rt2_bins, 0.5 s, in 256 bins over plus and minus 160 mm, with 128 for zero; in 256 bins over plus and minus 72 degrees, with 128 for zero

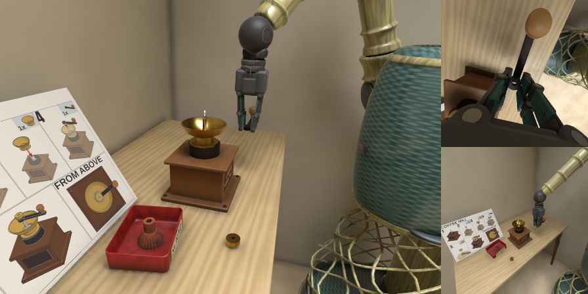R 543 42 155, 1 1 -100, -99 16 -1, 20. Camera 559 778 388, 8 -92 -39, -99 -10 3

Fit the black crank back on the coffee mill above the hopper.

0 173 179 198 128 128 128 227
